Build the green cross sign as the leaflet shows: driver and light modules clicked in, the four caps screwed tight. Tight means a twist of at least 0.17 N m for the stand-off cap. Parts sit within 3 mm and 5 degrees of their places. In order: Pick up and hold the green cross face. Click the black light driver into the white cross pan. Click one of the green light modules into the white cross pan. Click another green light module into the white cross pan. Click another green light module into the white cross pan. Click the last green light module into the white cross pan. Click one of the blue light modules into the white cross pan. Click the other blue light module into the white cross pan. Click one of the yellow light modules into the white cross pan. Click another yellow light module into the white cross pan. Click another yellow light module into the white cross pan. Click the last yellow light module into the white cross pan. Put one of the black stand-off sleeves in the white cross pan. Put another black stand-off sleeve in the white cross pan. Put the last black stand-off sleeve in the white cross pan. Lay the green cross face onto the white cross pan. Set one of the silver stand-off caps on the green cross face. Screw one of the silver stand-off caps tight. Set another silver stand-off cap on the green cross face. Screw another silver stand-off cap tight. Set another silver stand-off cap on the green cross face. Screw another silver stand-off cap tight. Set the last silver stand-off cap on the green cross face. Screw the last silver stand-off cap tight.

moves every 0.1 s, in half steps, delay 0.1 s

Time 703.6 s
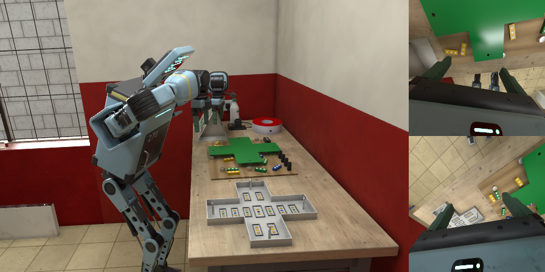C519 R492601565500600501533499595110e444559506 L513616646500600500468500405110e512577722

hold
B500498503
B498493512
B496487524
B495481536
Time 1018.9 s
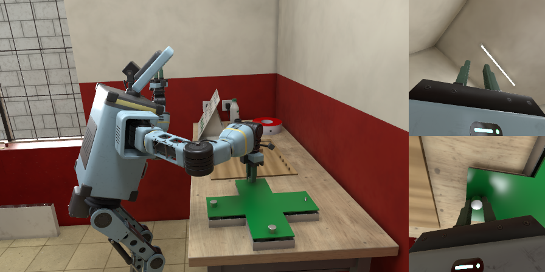C519 R542651532499600500522500402024e492599474 L428541700505400508446491416030e422663658

R504502500498606498500
R504502500498608498500
R504502500498608498500
R504502500498608498500
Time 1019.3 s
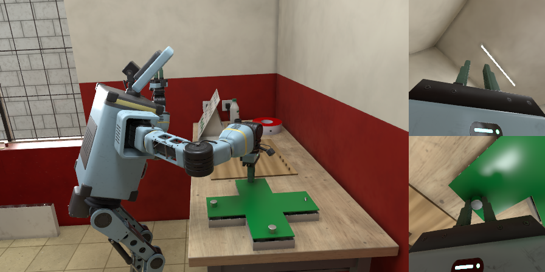C519 R542651532499600500445500416024e492599474 L428541701505400508446491416030e422663658

R502502500498606498500e500494500
R502502500498606498500
R502502500500606498500
R502502500500606498500
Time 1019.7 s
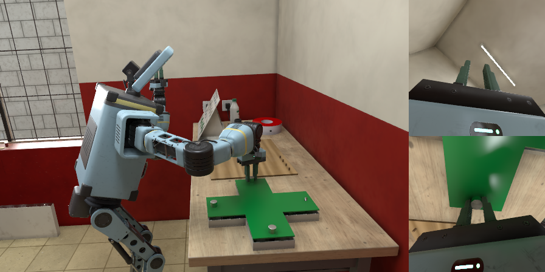C519 R542651533500600500402500480024e492599474 L428541701505400508446491416030e422662657

R502502500500600500500
R502502500500564500500
hold
hold
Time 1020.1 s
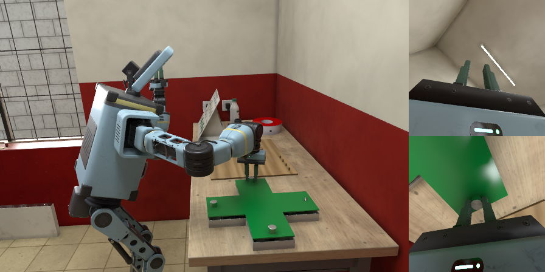C519 R542651533499600500404499528024e492599475 L428541701505400508446491416030e422662657

hold
R500502500500456500510
R500502500500412500509
R502502498500394500500
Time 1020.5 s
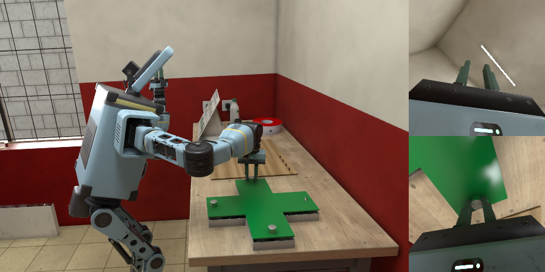C519 R542651533499600500400499496033e492599474 L428541701505400508446491416030e422662658

R502500500500394500500
R500498500500394500500e500494500
R500498500500392500500
R500498500500394500500
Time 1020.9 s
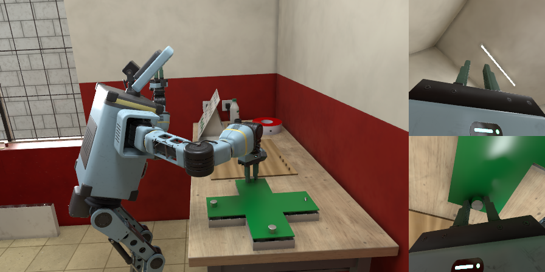C519 R543651532500600500433500426033e492599474 L428541701505400508446491416030e422662657

R500502500500394500500
R500500500500394500500
R500500500500394502500
R500500500500392502500
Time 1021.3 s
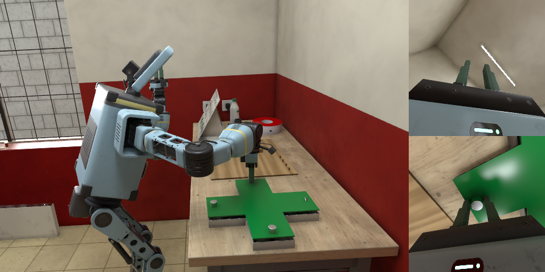C519 R543651532500600500506500400033e492599474 L428541701505400508446491416030e422662657

R500500500500392500500e498496498
R500500500500394500500
R500500500500394500500
R500502500500394500500
